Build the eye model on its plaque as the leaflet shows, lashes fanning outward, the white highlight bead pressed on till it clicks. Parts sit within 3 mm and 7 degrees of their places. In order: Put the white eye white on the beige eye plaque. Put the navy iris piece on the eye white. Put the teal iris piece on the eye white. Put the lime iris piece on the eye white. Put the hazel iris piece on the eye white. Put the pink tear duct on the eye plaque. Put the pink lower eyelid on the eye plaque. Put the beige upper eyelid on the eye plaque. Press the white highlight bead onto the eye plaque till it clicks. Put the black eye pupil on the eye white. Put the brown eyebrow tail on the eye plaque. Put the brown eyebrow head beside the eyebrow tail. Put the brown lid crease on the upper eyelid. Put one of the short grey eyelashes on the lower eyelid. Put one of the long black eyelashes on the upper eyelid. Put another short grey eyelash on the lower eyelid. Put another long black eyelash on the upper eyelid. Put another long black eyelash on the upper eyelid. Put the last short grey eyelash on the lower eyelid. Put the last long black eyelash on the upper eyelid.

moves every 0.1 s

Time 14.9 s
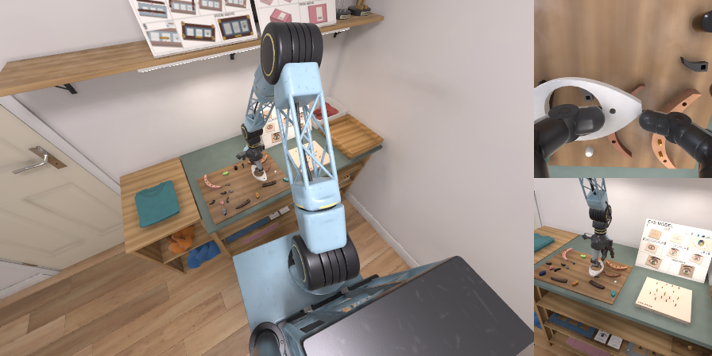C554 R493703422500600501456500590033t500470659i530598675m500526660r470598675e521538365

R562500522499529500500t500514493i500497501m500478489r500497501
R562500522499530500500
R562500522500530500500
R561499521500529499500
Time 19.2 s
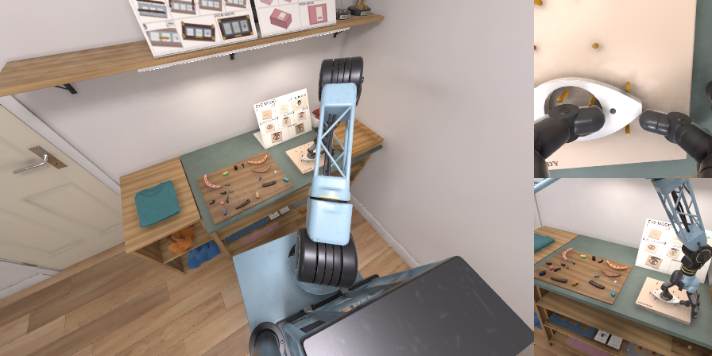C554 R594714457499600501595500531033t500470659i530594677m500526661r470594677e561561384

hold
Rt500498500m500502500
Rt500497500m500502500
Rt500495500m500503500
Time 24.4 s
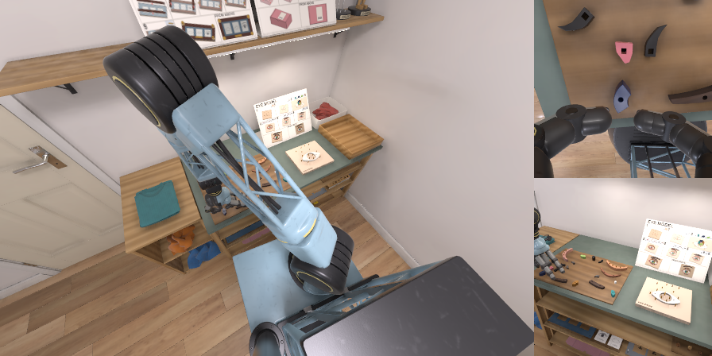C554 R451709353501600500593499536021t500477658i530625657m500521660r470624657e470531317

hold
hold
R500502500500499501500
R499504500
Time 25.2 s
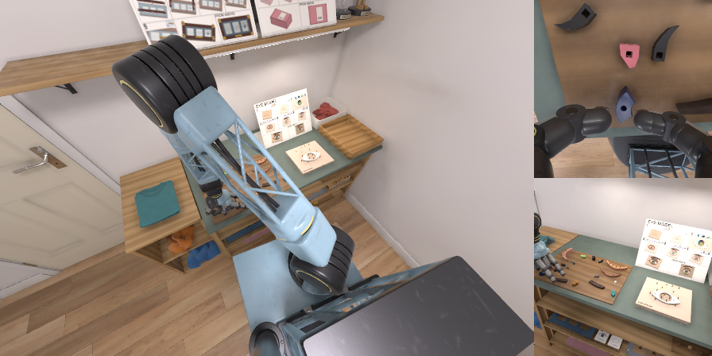C554 R451714352500600500593500538021t500477658i530625657m500521660r470624657e468534321

R500510500
R500505500
hold
R501500500
hold
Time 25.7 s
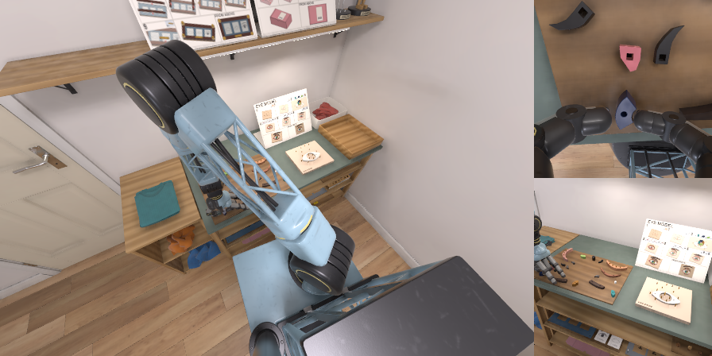C554 R451716352500600500593500538021t500477658i530625657m500521660r470624657e467536324

R501500500500499500500
R500500500
hold
R500500500t500504500m500497500
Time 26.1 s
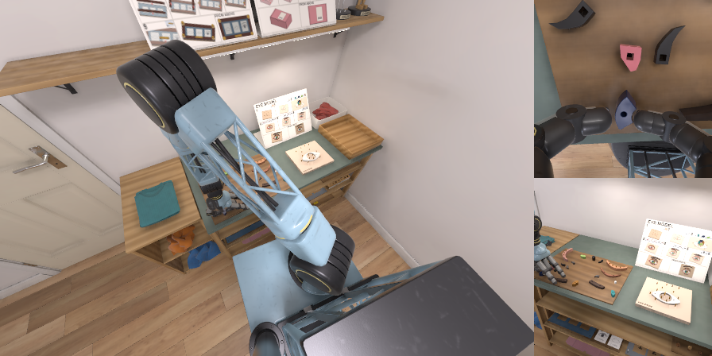C554 R451716352500600500592500539021t500477658i530625657m500521660r470624657e467536324

R501500500t500505500m500495500
Rm500495500
Rt500504500m500495500
Rt500503500m500495500
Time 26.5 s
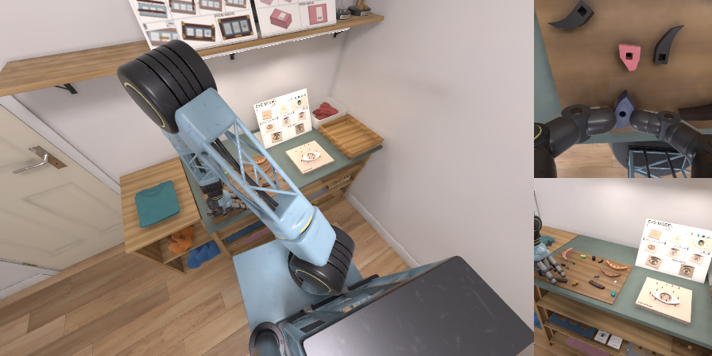C554 R451716352500600500592500539012t500481658i530625657m500517661r470624657e467536324

R501499500t500501499i500498502m500496498r500499501
R501498500t500503497i500493506m500491495r500494505
R500496501t500506495i500493506m500488492r500493506
R500489501t500505497i500492506m500490494r500492506
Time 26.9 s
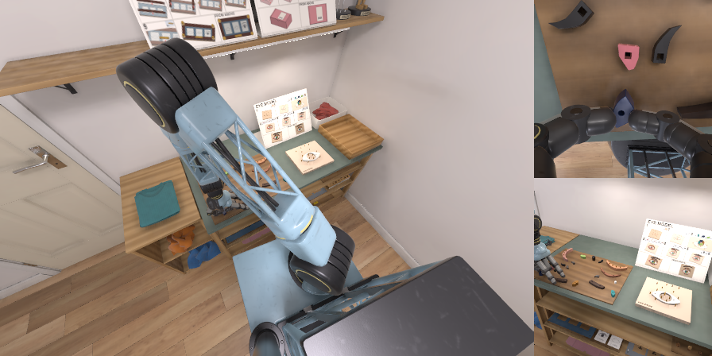C554 R451715353500600500592500539011t500481658i530619662m500515660r470619662e468536323

R500480501t500507497i500492506m500489495r500492506
R504474503500501500500i500492506r500492506
R509473507500502500500i500492505r500492505
R519479515500504500500i500492505m500489494r500492505
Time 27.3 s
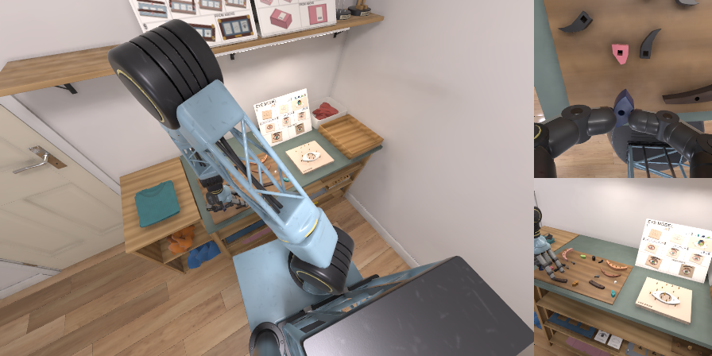C554 R453705354500600500593500537011t500481658i530609669m500515661r470608669e473529318

R529488523500507500500t500507496i500492505r500492505
R539496531499509500500i500492505r500492505
R545499537500510500500i500492504r500493504
R549499540500511500500
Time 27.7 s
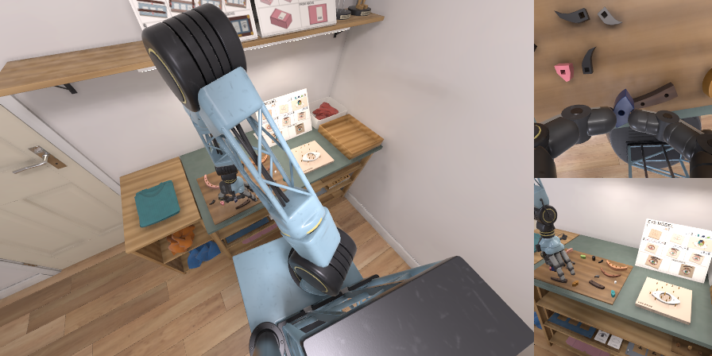C554 R467703365500600500596500527011t500481658i530600674m500515661r470601674e482526326

R551500541500511499500
R551500541500511499500i500496501m500488493r500498501
R551500541500511499500
R551500541500511500500
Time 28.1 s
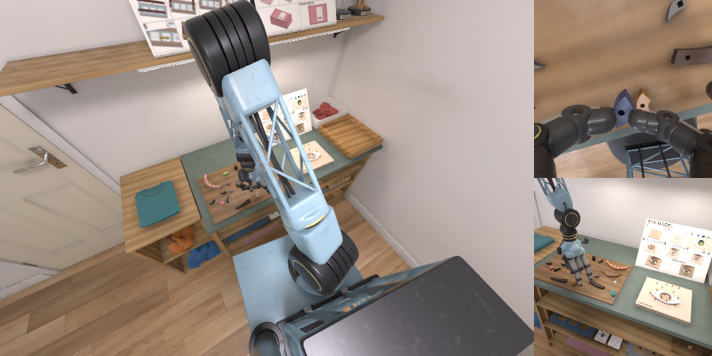C554 R489703384500600499600500510011t500481658i530594676m500515660r470598675e492527338

R551500541500511500500
R551500542501511500500e529506527
R551500541501512499500e527507525
R551500541501512499500e525509525
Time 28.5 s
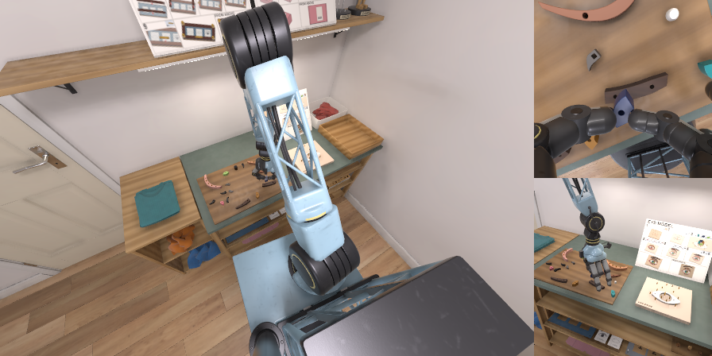C554 R510703400500600500600500494011t500481658i530594676m500515660r470598676e503530349

R550500540500511500500e522510524
R550500540500511500500
R551500541501511500500
R550500541501511500500
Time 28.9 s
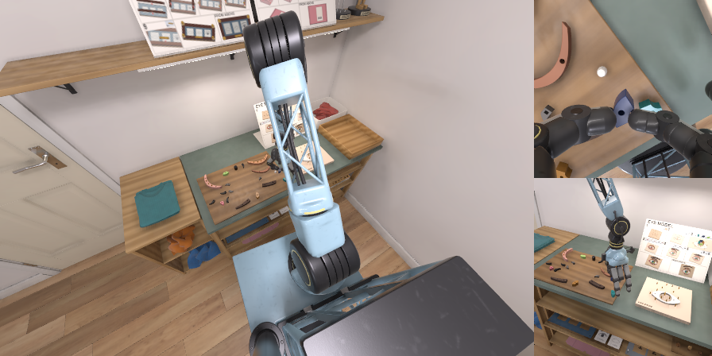C554 R530703417500600500598500478011t500481658i530594676m500515660r470598676e512534359

R551500541501511500500
R550500541500511499500r500499500
R550500541500511499500
R550500540501511500500r500499500
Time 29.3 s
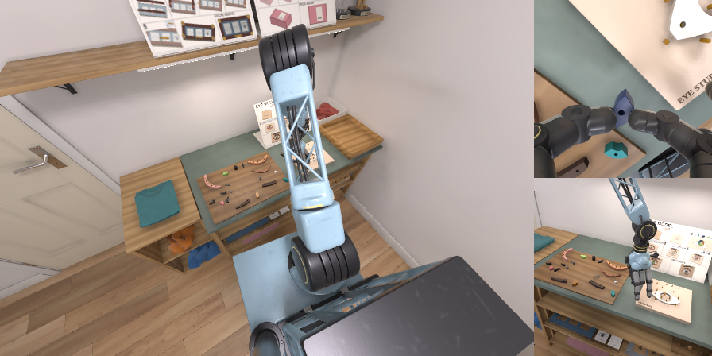C554 R551703433500600499593499464011t500481658i530594676m500515660r470596676e520542368

R552500540501512500500r500498501
R550500539501511500500
R546500538501510500500
R540500533501509500500
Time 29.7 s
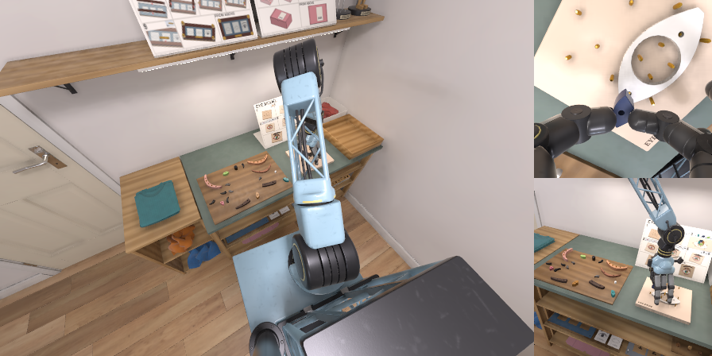C554 R570703449500600500587500450011t500481658i530594676m500515660r470595677e529551377

R533501526501507500500
R522503517500505499500
R511505509
R504505504501501500500
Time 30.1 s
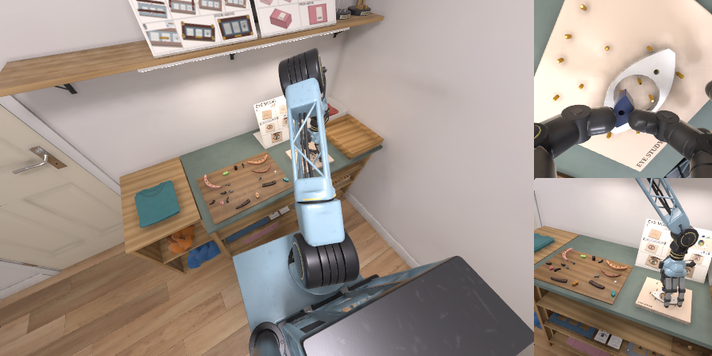C554 R578705455500600499583499445011t500481658i530594676m500515660r470595677e533558382

R501503501
hold
hold
hold
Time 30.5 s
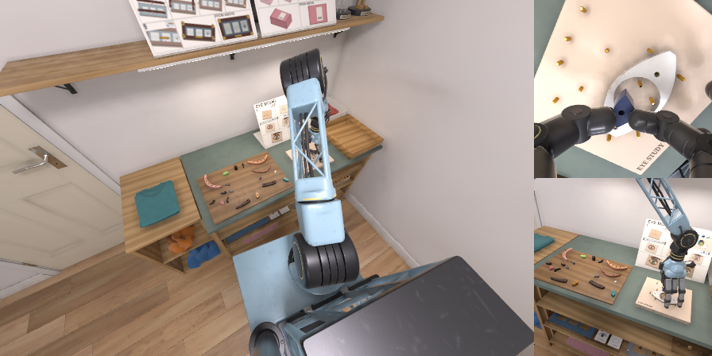C554 R578705455500600500583500445011t500481658i530594676m500515660r470595677e534558382

Ri500504498m500487493r500507496
Ri500508496r500508496
Ri500508496r500508496
Ri500508496r500508496
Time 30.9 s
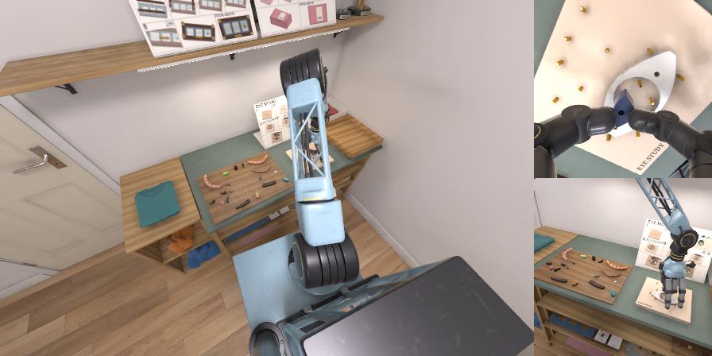C554 R578705455500600500583500445011t500481658i530601672m500515660r470603673e534558382

Ri500508496r500508495
Ri500508495r500508495
Ri500508495r500508495
Ri500508495r500508495
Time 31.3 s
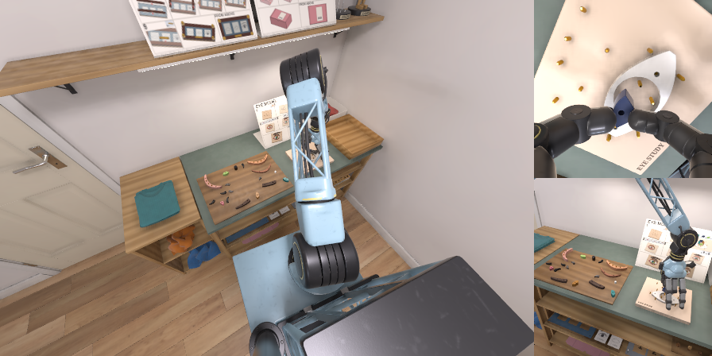C554 R578705455500600500583500445011t500481658i530611667m500515660r470613666e534558382

hold
hold
R500500500499499500500
R500501500499496501500
R500502501499495502500
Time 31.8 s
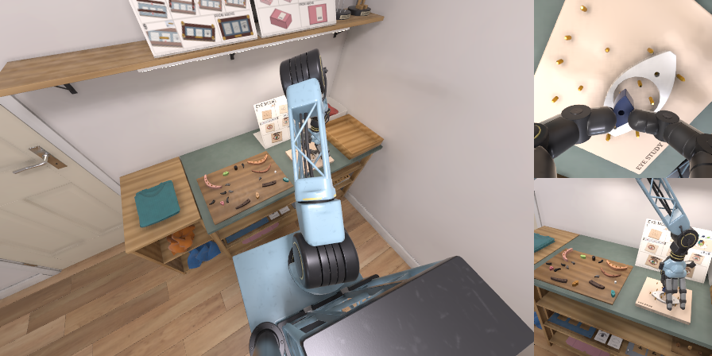C554 R578705455500600500584500446011t500481658i530615664m500515660r470617664e534558383

R500502501499495502500
R500503500499496501500
R500505499
R500505499
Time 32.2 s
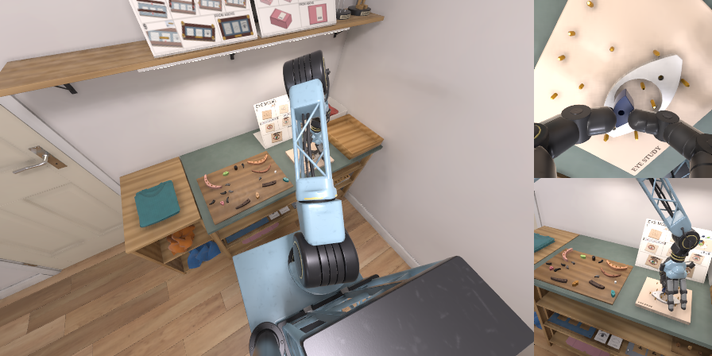C554 R578707455498600498587501451011t500481658i530615664m500515660r470617664e536559384

R500505500
R500505500
R500505500
R500505500
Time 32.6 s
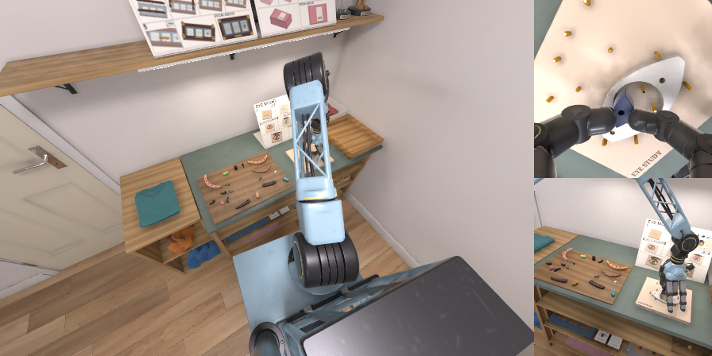C554 R578709455498600498587501451011t500481658i530615664m500515660r470617664e537560384

R500505500
R500506500
R500505500
R500505500
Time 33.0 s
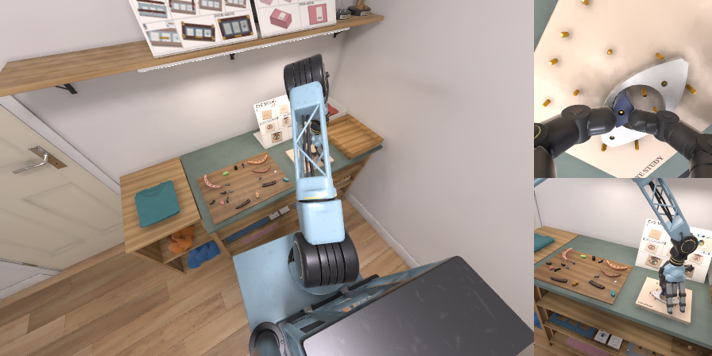C554 R578711455498600498587501451011t500481658i530615664m500515660r470617664e537562385

R500505500
R500504500
R500502500
hold
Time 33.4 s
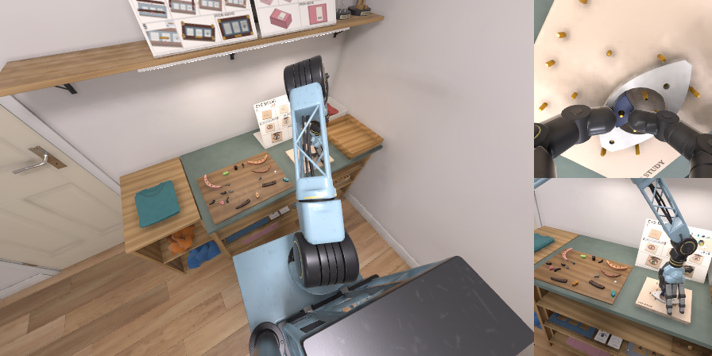C554 R578713455498600498587501451011t500481658i530615664m500515660r470617664e537563386

hold
Rt500504498i500504497m500493497r500501499
Rt500499500i500499500m500499500r500499500
Ri500499501m500501500r500501500
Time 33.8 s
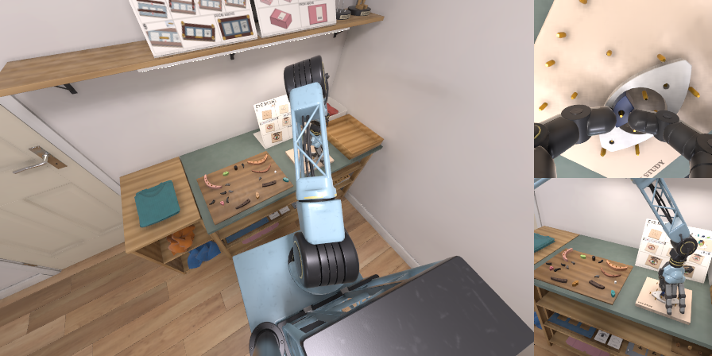C554 R578713455498600498587501451011t500481658i530616664m500515661r470614666e537563386

Rr500502499
Rt500498500m500502500
Rt500496500i500504497m500505500r500505496
Ri500506495m500505500r500506495
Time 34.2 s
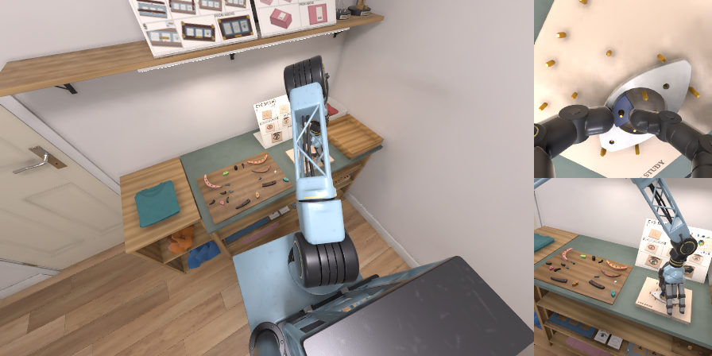C554 R578713455498600498587501451017t500478658i530617663m500518661r470618662e537563386

Ri500507494r500506495
Ri500506495r500504496
Rr500503497
R500499500m500500499
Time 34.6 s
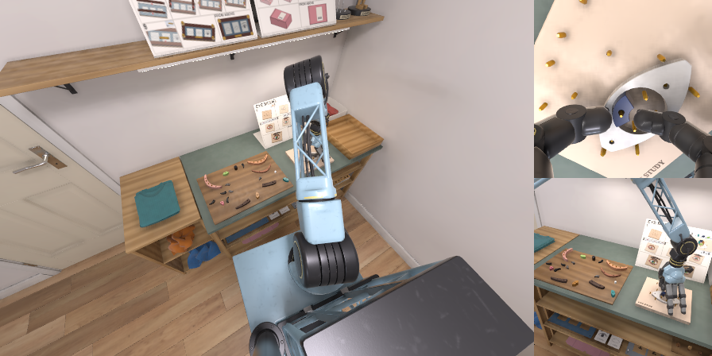C554 R578713455498600498587501451021t500477658i530624657m500521661r470623658e537563386

R500496500
R500490499
R499484498500499500500
R495483494500494500500
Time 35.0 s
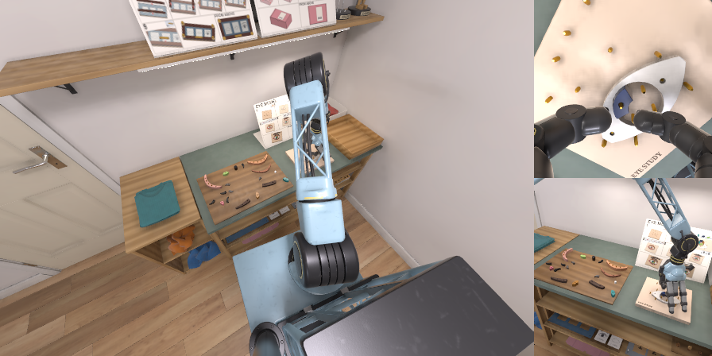C554 R578708455498600499588501452021t500477658i530624657m500521660r470624657e537560384

R490488488500488500500
R483494480500479500500
R476498471500471500500
R470499464500464500500
